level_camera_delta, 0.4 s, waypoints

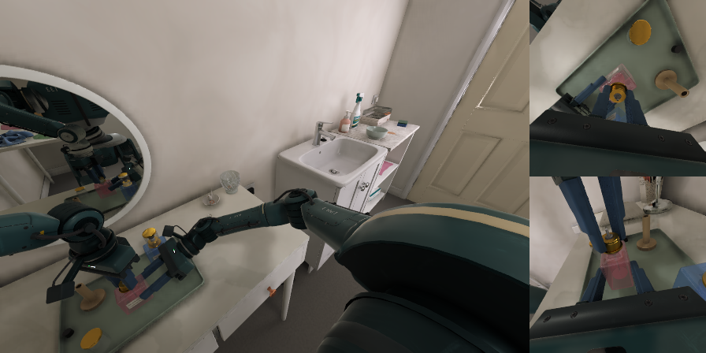R -320 505 244, -70 30 -64, -67 0 74, 44. L -338 454 227, 0 100 -1, -99 1 17, 27. Base. Camera 551, 0 55 84, 100 0 0

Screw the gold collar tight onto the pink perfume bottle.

R500500500500500500490 L499502500500497501474 B500500500
